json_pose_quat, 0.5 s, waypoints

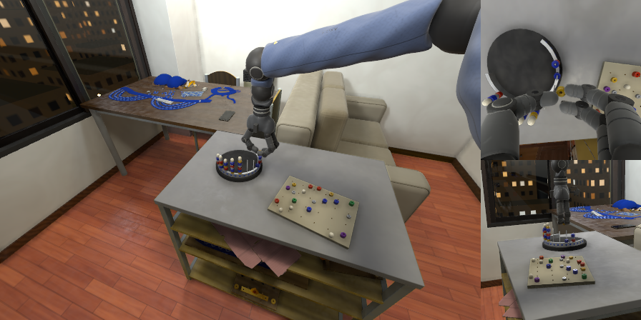R 826 -8 131, 0 -1 -100, -41 -91 1, 5, tips 0 -16 158, 15 15 161, -15 9 158. Base. Camera 144 6 622, 78 7 -62, 9 -100 0
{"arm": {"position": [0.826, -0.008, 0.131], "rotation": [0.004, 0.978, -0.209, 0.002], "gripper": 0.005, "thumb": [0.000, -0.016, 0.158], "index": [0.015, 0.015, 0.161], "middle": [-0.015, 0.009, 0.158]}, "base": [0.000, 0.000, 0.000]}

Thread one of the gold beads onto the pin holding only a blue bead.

{"arm": {"position": [0.836, -0.002, 0.125], "rotation": [0.002, 0.978, -0.206, 0.006], "gripper": 0.000, "thumb": [0.000, -0.012, 0.156], "index": [0.015, 0.009, 0.157]}}
